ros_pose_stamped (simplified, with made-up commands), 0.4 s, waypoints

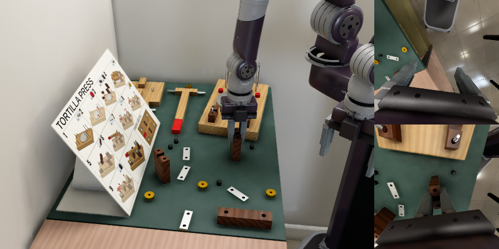R 297 -316 930, 0 0 -100, -72 70 0, 21. L 350 14 1056, 0 0 -100, 0 100 0, 94. Base. Camera 1078 224 1602, -60 -57 -56, -68 73 -1
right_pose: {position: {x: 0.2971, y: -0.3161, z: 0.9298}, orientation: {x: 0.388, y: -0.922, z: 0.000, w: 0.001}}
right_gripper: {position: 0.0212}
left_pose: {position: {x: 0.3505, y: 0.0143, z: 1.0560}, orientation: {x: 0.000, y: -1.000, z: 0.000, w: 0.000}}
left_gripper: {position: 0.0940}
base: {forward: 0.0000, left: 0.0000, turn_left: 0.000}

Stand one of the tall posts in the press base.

right_pose: {position: {x: 0.2884, y: -0.3243, z: 0.9629}, orientation: {x: 0.356, y: -0.935, z: 0.000, w: 0.001}}
right_gripper: {position: 0.0000}
left_pose: {position: {x: 0.3504, y: 0.0142, z: 1.0561}, orientation: {x: 0.000, y: -1.000, z: 0.000, w: 0.000}}
base: {forward: 0.0000, left: 0.0000, turn_left: 0.001}
